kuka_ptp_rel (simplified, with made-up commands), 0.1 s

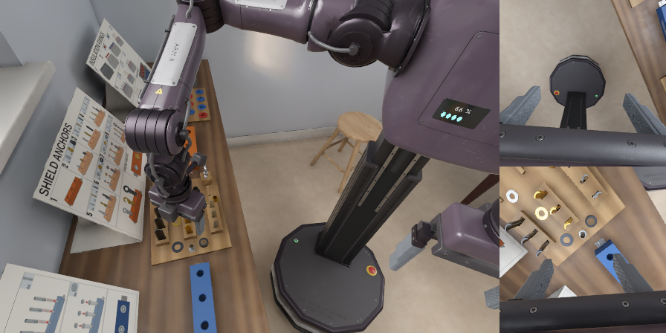R joints -14 92 -9 105 -66 -4 104, 350 -470 164, 0 0 -100, 0 100 0, 79. L joints 153 -1 -131 115 -27 42 -153, 375 -19 384, 0 0 -100, 0 -100 0, 110. Torso joints 822. Base. Camera 593 -226 730, -63 -22 -75, -39 92 5

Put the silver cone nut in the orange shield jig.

R: PTP_REL {A1 1.44, A2 -2.96, A3 -1.61, A4 -1.77, A5 -0.04, A6 -2.28, A7 -1.90}
R: GRIP(39.1)
L: PTP_REL {A1 0.14, A2 0.13, A3 -0.01, A4 0.02, A5 -0.01, A6 0.16, A7 -0.07}
SET_torso({t1 -1.2})
